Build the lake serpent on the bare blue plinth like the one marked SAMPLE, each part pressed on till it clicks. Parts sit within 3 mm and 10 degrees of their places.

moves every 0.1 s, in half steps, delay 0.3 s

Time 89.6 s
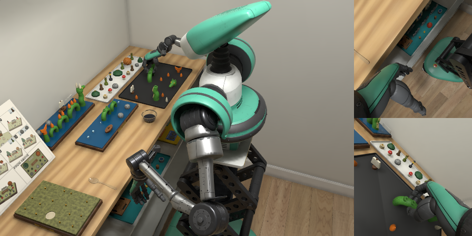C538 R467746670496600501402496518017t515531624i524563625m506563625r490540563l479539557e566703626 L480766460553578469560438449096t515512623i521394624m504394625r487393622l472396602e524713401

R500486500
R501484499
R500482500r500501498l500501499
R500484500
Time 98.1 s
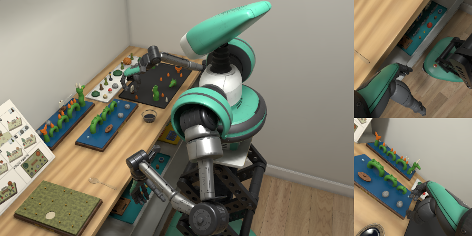C538 R451724593494600501404494526032t515523624i523570626m506570625r490540566l479539560e548713619 L480766460554578469560438449096t515512623i521394624m504394625r487393622l472396602e524713401

R561518560500494497500
R550522549
R534520534501498499500e545496486
R518516518e524502490
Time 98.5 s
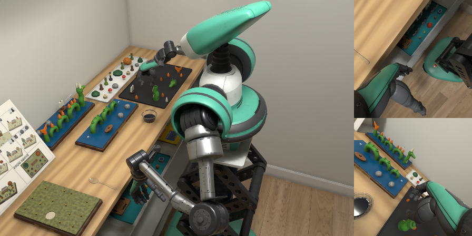C538 R466726608494600501403494522032t515523624i523570626m506570625r490540566l479539560e574701626 L480766460554578469560439449096t515512623i521394624m504394625r487393622l472396602e525712401

R509510508e510502496
hold
hold
hold
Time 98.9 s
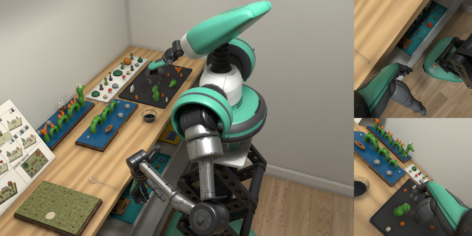C538 R475731617495600501402495519032t515523624i523570626m506570625r490540566l479539560e585698623 L480766460554578469560439449096t515512623i521394624m504394625r487393622l472396602e525712401

R499508499
R499516499500502500500
R500526500
R500534500
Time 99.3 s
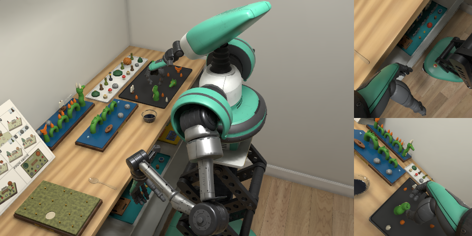C538 R476732618495600501402495519032t515523624i523570626m506570625r490540566l479539560e585698623 L480766460553578469560439449096t515512623i521394624m504394625r487393622l472396602e524713401

R500528500501502501500
R500518500
hold
hold
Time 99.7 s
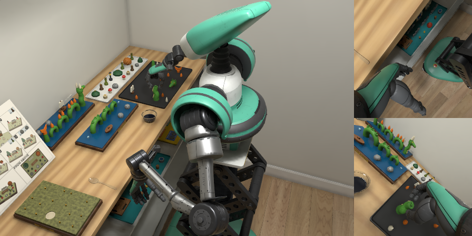C538 R475738618496600501402495520032t515523624i523570626m506570625r490540566l479539560e586699622 L480766460553578469560438449096t515512623i521394624m504394625r487393622l472396602e524713401

hold
Rt500505500i500494500m500495500
hold
Ri500494500m500495500
Rt500504500i500494500m500495500
